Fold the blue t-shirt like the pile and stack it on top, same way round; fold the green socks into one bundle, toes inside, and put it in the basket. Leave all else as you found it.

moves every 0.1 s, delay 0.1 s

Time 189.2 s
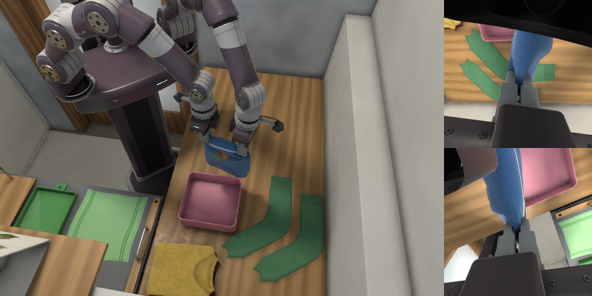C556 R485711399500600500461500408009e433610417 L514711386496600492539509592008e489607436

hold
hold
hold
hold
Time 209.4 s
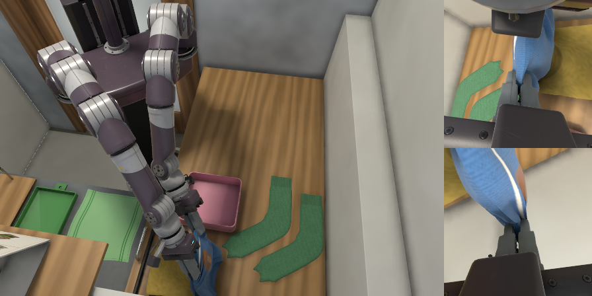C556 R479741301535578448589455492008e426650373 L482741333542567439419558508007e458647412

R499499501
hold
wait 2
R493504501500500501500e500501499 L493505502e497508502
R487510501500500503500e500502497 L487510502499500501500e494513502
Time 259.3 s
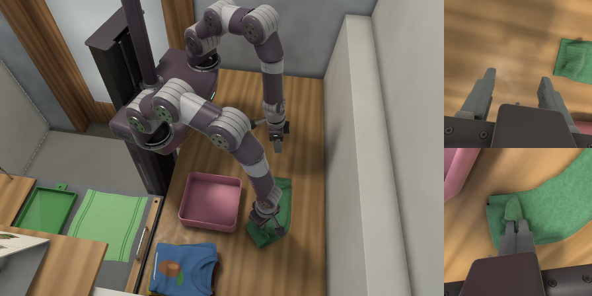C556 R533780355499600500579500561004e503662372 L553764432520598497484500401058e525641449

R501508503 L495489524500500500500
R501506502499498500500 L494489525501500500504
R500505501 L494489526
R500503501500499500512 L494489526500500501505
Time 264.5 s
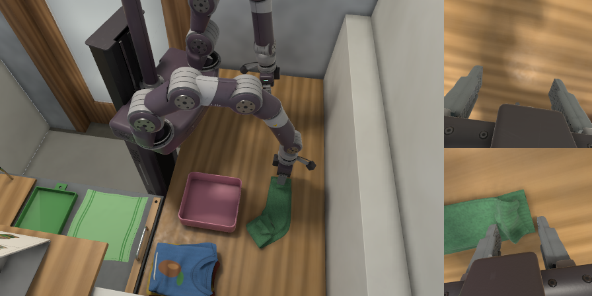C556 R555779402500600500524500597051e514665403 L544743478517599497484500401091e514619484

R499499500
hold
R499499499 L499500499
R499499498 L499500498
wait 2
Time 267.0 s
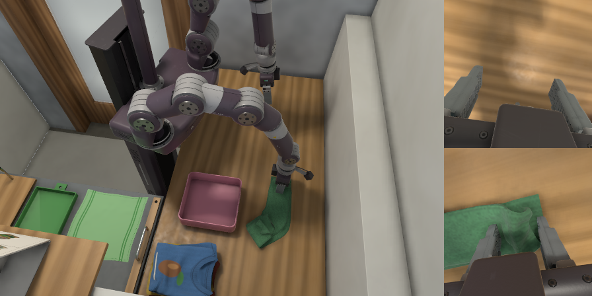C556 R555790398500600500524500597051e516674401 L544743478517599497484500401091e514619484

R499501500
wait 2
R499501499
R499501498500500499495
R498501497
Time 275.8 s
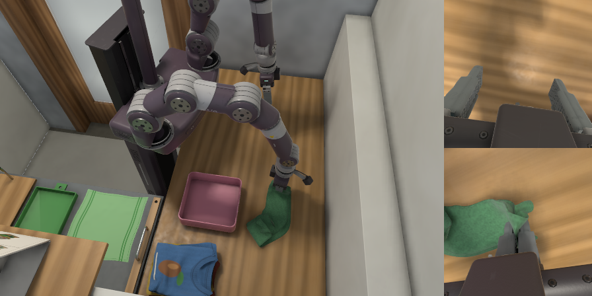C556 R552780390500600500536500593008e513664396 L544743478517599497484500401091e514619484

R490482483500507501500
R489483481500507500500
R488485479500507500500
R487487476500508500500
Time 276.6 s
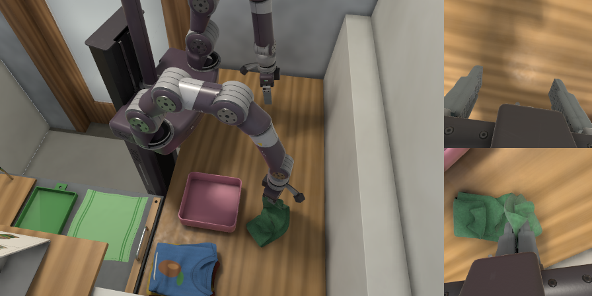C556 R543768373500600500554500584007e505653385 L544743478517599497484500401091e514619484

R487503478499508500500
R488506480499507500500
R490508482499507500500
R492510484500507500500
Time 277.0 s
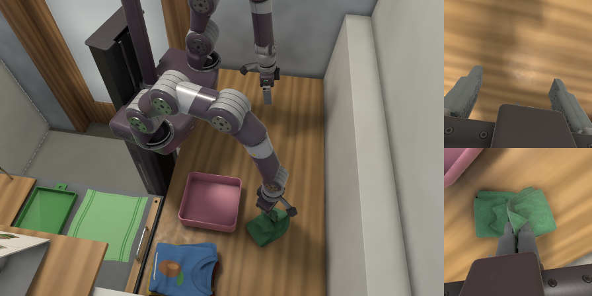C556 R537770363500600500564500577007e503653379 L544743477517599497484500401091e514619484

R492511487500506500500
R494512490500506500500
R495513493499505500500
R496512494499505500500
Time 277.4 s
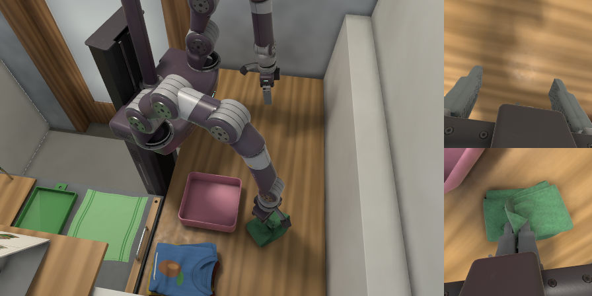C556 R534775357500600500571500570007e503657374 L544743477517599497484500401091e514619484

R497511496500504500500
R498509498500504500500
R498508499500503500500
R499506500500502500500
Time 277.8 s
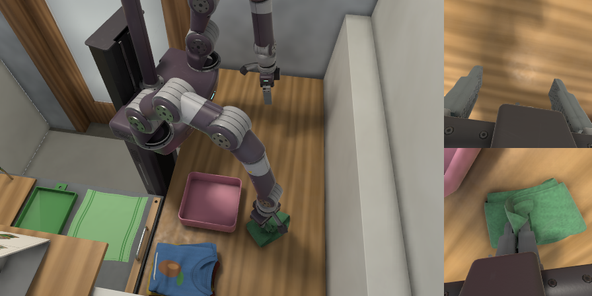C556 R534780356500600500575500566007e503661372 L544743477517599497484500401091e514619484

R500504500
R500502501499501499500
hold
hold
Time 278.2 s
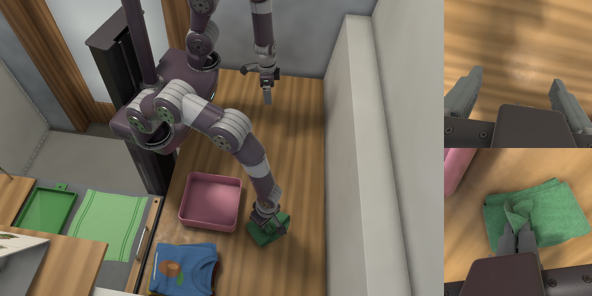C556 R534782356500600500577500564007e504663372 L544743477517599497484500401091e514619484

hold
R497500499
R496502497
R495502497
R495502497
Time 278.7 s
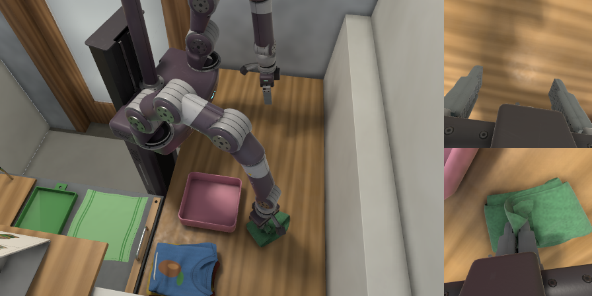C556 R533782355500600499577500564007e504664371 L544743477517599497484500401091e514619484

R495502496
R495502496500500500507
R494501496
R494500495500500500516
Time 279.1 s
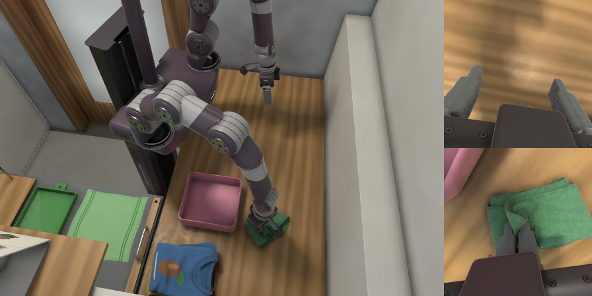C556 R531784353500600500577500564012e503664370 L544743477517599497484500401091e514619484

R493500495
R493500494
R492500494
R492500494
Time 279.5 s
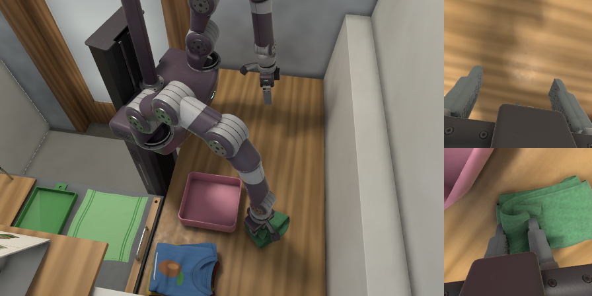C556 R528784351500600500576500564028e502664368 L544743477517599497484500401091e514619484

R491500493
R490500492
R490500492
R490500492
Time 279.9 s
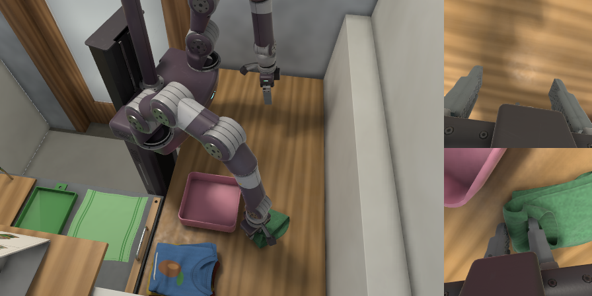C556 R525785348500600500577500564028e500664365 L544743477517599497484500401091e514619484

R490500492
R490500493
R490499493
R491499493
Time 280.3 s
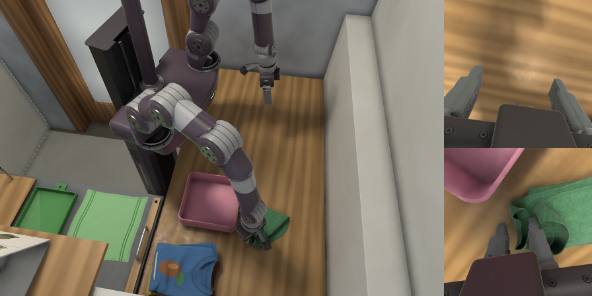C556 R521785344500600500577500564028e497664363 L544743477517599497484500401091e514619484

R492500494
R493500495
R495499496
R496498498500500500503
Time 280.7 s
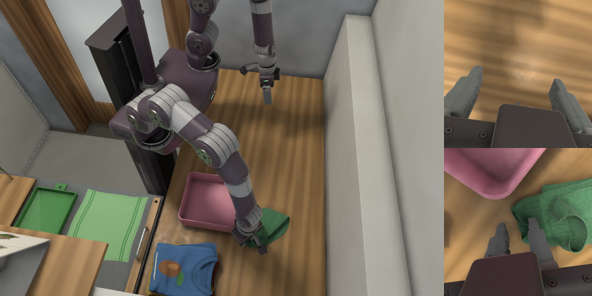C556 R518785342500600500577500564028e495664361 L544743477517599497484500401091e514619484

R497495499500501500500
R498490500500503500507
R499484500500505500500
R499480500500506500507
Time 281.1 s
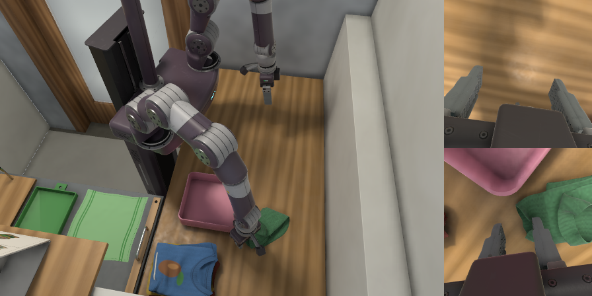C556 R517783341500600500578500563038e494662360 L544743477517599497484500401091e514619484

R499479500500508500500
R499482500500509500507
R500486502500509501500
R501489503500510501508
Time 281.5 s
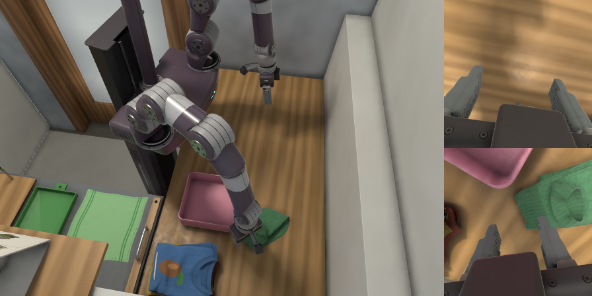C556 R517775341501600500584500554052e492655362 L544743477517599497484500401091e514619484

R503491504500512500500
R505491506500514500508
R506492507500516500500
R507492508500517500507
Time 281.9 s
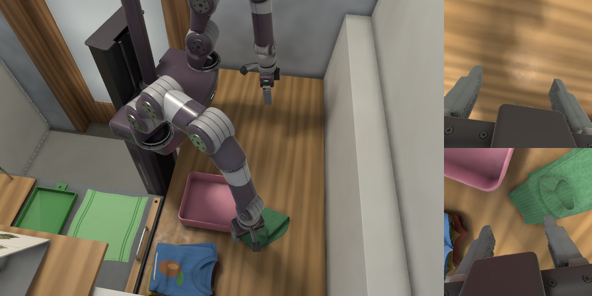C556 R518772342500600500591500541068e492652364 L544743477517599497484500401091e514619484

R508492509500518499500
R509493509501518499506
R509495509501518500500
R509496508500518500504
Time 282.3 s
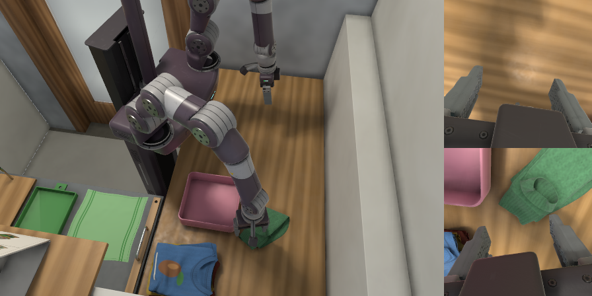C556 R522768346500600500599500512081e494650367 L544743477517599497484500401091e514619484

R508496508500517500500
R507497507500516500500
R507498506500515499500
R506499506500514499504
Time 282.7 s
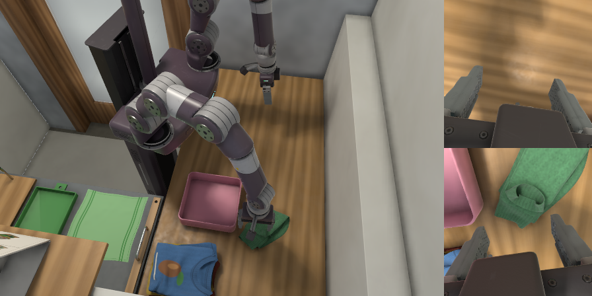C556 R526767349500600499599500486085e496650369 L544743477517599497484500401091e514619484

R506500505501514500500
R506500505501514500500
R506500505500514500500
R507499505500514499503
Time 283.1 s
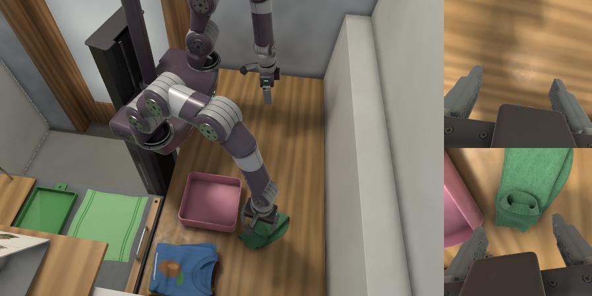C556 R529767351500600500594500465089e497651371 L544743477517599497484500401091e514619484

R506500504500513499500
R506501504500513500500
R506501504500514500500
R506501504500513500500
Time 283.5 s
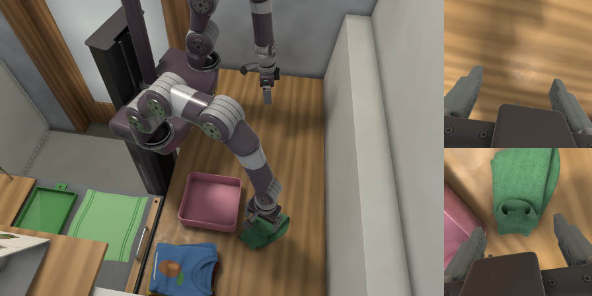C556 R532768352500600500585500447092e499652372 L544743477517599497484500401091e514619484

R506502504500513500500
R506503503500513500500
R506504503500513499500
R505504503500511499500
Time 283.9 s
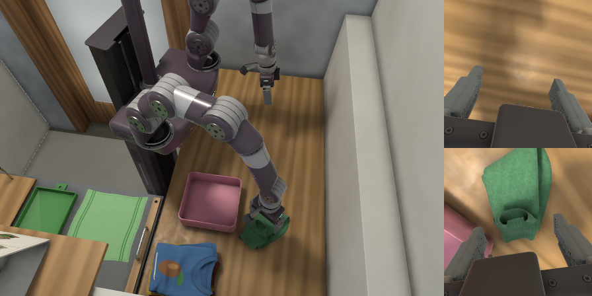C556 R535769354499600500572500431092e501653373 L544743477517599497484500401091e514619484

R503502502500507500500
hold
hold
hold
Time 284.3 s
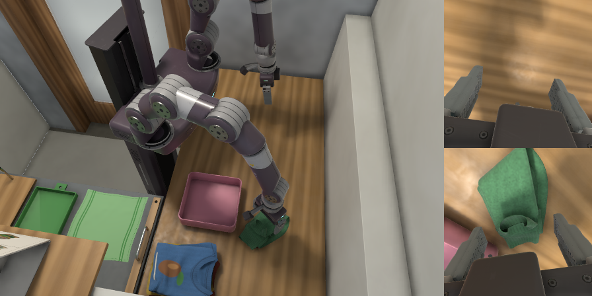C556 R536770355499600500564500423092e502655373 L544743477517599497484500401091e514619484

R502500504500506499496
R505500507500512499490
R506500509500515500500
R506500508500515500495
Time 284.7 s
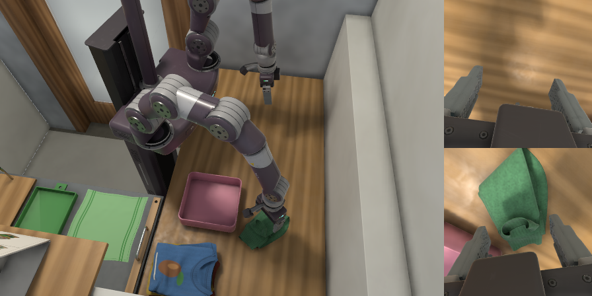C556 R537771356500600500557500418082e502655374 L544743477517599497484500401091e514619484

R506501508500514500500
R505501508501514499495
R504502507501514499500
R504502507500514500496
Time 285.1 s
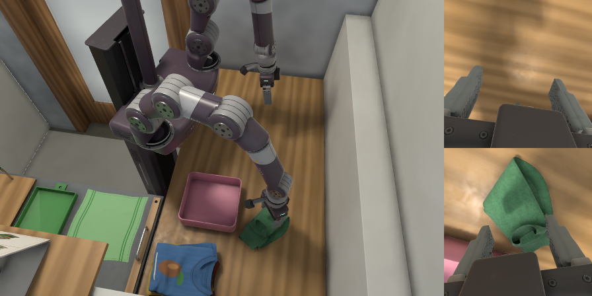C556 R540771359500600500538500408072e504656376 L544743477517599497484500401091e514619484

R505502507500513500500
R505502506500513500496
R504502506500513500500
R503503505500512499496
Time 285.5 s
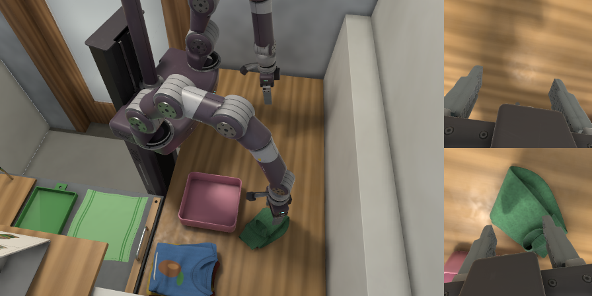C556 R543772362500600500518500402064e506658378 L544743477517599497484500401091e514619484

R502503505500512499500
R502503504501512500496
R503503504501512500500
R503503504500512500497
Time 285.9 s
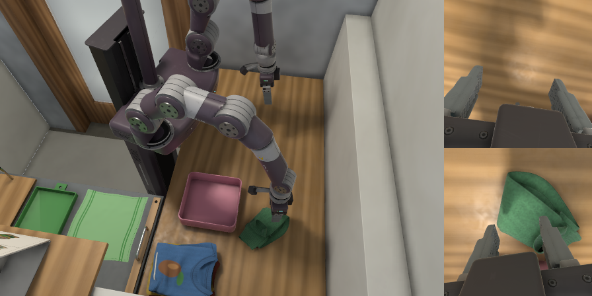C556 R544774364500600500502500400056e507659379 L544743477517599497484500401091e514619484

R502504504500511500500
R502504503500511499500
R502504503500511499500
R502505503500511500495
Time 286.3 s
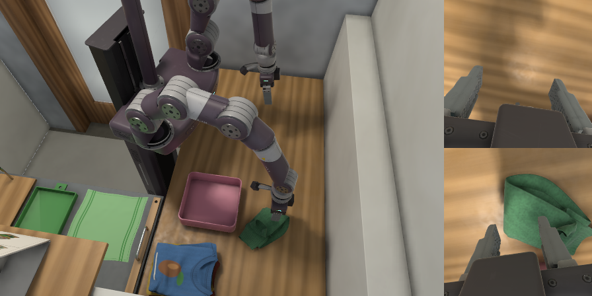C556 R546776365500600500483500402053e508661380 L544743477517599497484500401091e514619484

R501506502500510500500
R501507502500510500500
R501506502500510499500
R500506502500509499500
